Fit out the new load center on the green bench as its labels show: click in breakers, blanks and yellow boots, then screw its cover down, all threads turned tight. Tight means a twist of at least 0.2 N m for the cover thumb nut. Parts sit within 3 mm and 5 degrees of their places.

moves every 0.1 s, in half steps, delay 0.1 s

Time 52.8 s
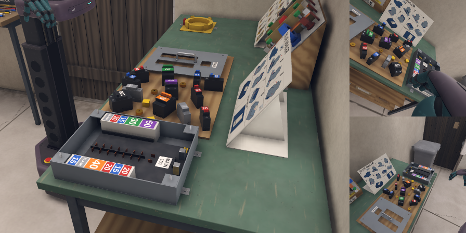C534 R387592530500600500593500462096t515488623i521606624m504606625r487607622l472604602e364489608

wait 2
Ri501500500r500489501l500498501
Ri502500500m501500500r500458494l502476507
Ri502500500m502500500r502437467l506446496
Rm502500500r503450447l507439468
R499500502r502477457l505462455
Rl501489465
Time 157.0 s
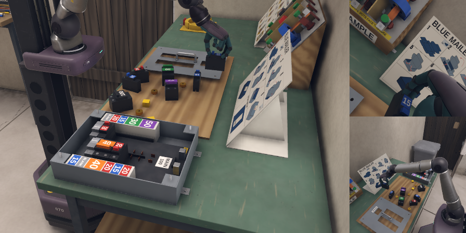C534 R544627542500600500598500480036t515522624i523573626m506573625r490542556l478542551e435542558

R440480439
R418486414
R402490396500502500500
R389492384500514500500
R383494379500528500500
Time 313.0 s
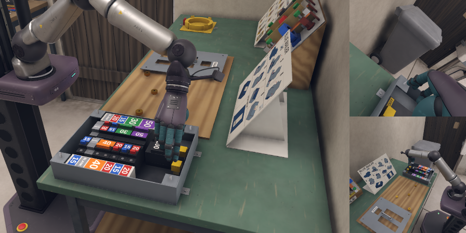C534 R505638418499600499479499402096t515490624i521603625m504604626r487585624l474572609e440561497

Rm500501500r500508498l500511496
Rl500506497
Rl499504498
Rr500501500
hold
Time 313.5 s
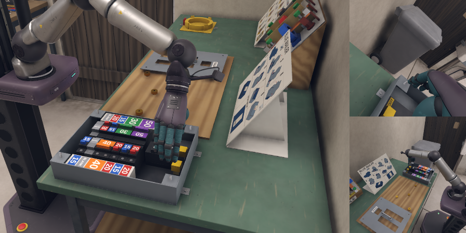C534 R505638418499600499479499402096t515488623i521605624m504606625r487606622l472603603e440561497

Rt500506502i500495501m500497500r500496500l500497502
R498494510500494500500t500517502i500485501m500488500r500488500l501491505
R499488522500484500500t500516501i500486501m500488500r500488500
R502486549500466500500i500489500m500488500r500489500l501492504
R504488576500448500500t500508499i500489500m500488500r500488500l500492503
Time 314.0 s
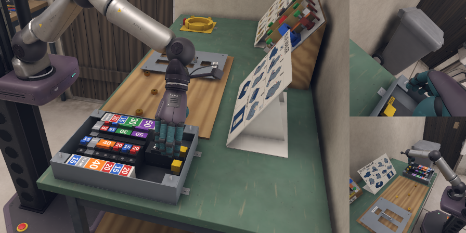C534 R505637420499600499484499401074t515504625i521591626m504595625r487595622l472596607e439559497

R504492611500434500500t500512500i500489500m500488500r500488500l500490502
R507496638500426500500t500514500i500489500m500488500r500488500l500488501
R507498658502422501500t500512500i500489500m500488500r500488500e430430546
R507498667502420501500t500508500i500495500m500490500r500490500l500495498e431440537
R508498672502418501500t500502500i500495500m500495500r500495500l499495499e433448529
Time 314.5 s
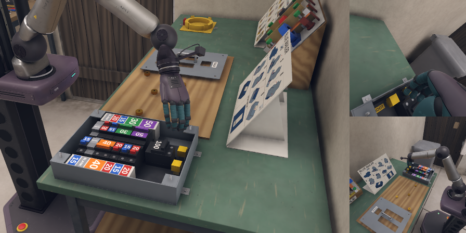C534 R507636446499600499534499406041t515520624i521574626m504576625r487576622l473579610e427545508

R508500672501418498500t500502500m500497500r500497500l500497500e439458524
R510500672501420498500t501505499i500494499m500498499l500497500
R508498672500420500500t500501500i500499500m500499500
R508498672502420501500i500501500
R508498670502420501500
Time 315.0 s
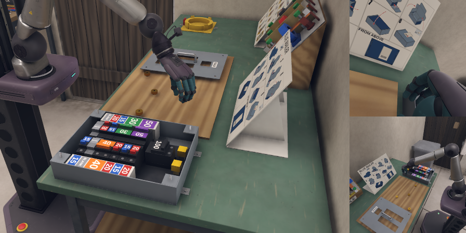C534 R510636483500600498581499442032t515524624i521570625m504571625r487572622l473574609e415536513

R508498670502420501500
R508498670503420499500
R508498670503420499500
R508498670503420499500
R510498671502420501500e542534444
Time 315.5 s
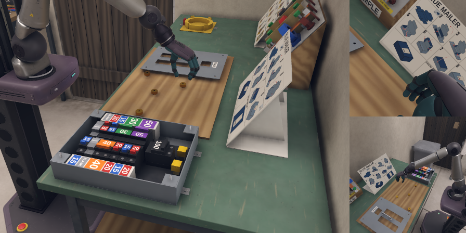C534 R512636520500600499600500498034t515523624i521571626m504572625r487572622l473574609e411535509

R510500671502420501500e558548442
R511502669502420501500
R509502668502420501500
R508502670502420501500
R508504670502420501500
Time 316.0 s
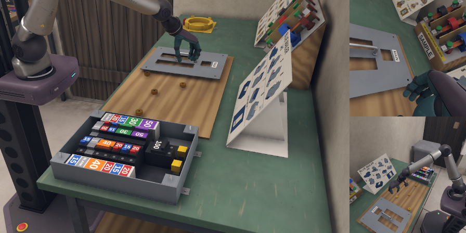C534 R515637557500600498584501555034t515522624i521571626m504572625r487572622l473574609e423544500

R509504668502420501500
R509504663502420501500
R506504645503422499500
R504504624503426499500
R502504590503440499500
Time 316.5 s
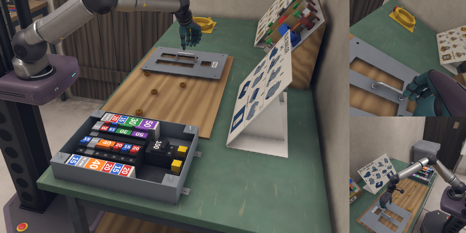C534 R518638592500600499539501592034t515522624i521571626m504572625r487572622l473574609e446565504

R499502561502456501500
R499500532502476501500
R499498513500488500500
hold
hold
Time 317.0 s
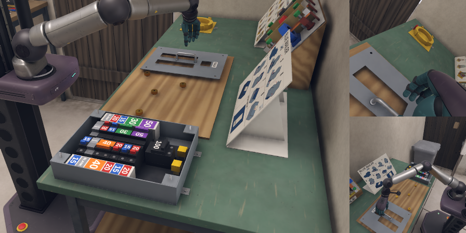C534 R518639603500600499514501599034t515522624i521571626m504572625r487572622l473574609e454577514

hold
hold
hold
R496496498
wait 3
R496520498e507518494
R496544498
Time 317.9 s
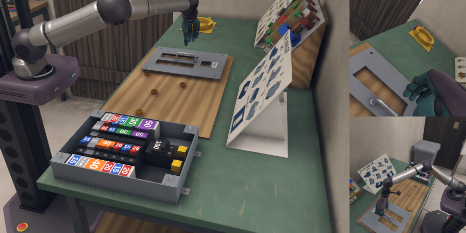C534 R518639603500600499514501599034t515522624i521571626m504572625r487572622l473574609e454577514

R495562498503502499500
R495566496
R497560497
R497554497
R498542499
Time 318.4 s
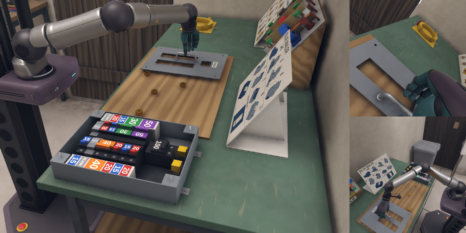C534 R518651602500600500515500599034t515522624i521571626m504572625r487572622l473574609e456583512

R496530498
R496518498
hold
hold
hold
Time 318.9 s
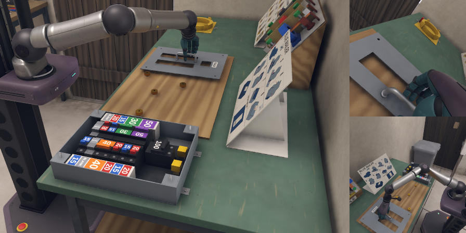C534 R518657602500600500515500599034t515522624i521571626m504572625r487572622l473574609e457586512

Rt500505500i500494500m500495500r500495500l500495500
hold
Rt500505500i500494500m500495500r500494500l500495500
Rt500504500i500494500m500495500r500494500l500495500
Rt500504500i500494500m500495500r500494500l500495500
Rt500504500i500494500m500495500r500494500l500495500
